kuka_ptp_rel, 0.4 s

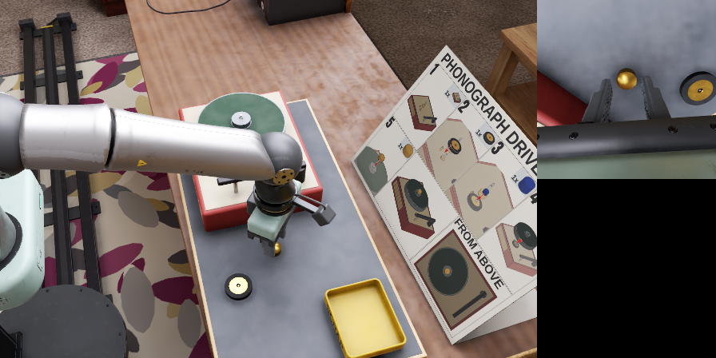R joints 47 41 42 87 -30 63 -137, 580 -191 845, 0 0 -100, -67 -74 0, 34. Torso joints 386. Base. Camera 433 -662 1628, 17 61 -78, 96 -28 0

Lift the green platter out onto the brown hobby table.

PTP_REL {A1 -1.63, A2 -5.90, A3 1.19, A4 -4.35, A5 4.95, A6 8.55, A7 4.80}
